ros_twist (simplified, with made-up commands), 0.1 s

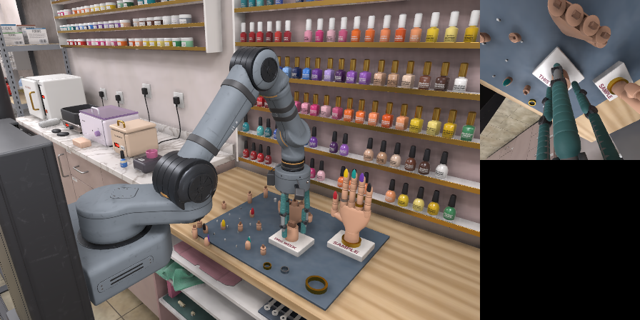R 532 -128 64, 2 -1 -100, 100 1 2, 55. Base. Camera -187 -622 620, 67 65 -36, 69 -72 -2

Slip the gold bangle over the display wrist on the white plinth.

twist: {linear: {x: -0.014, y: -0.025, z: 0.166}, angular: {x: 0.00, y: 0.00, z: 0.00}}
gripper: {position: 0.055}
cmd_vel: {linear: {x: 0.000, y: 0.000}, angular: {z: 0.00}}
